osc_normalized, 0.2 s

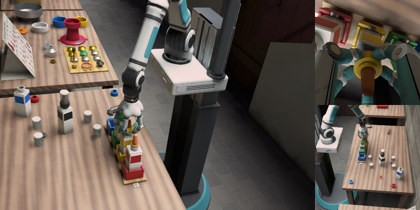R 371 281 181, 0 0 -100, -57 -82 0, 38, tips 0 -26 146, 26 -8 146, 16 23 146, -15 22 146, -25 -8 146. Base. Camera 737 1358 1093, -34 -75 -56, -94 34 11

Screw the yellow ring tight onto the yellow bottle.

[0.000, 0.000, -0.003, -0.001, 0.000, -0.020, 0.69, 0.000, -0.069, 0.033, 0.097, -0.041, 0.050, 0.064, 0.077, 0.047, -0.074, 0.085, 0.059, -0.079, -0.025, 0.038, 0.000, 0.000, 0.000]
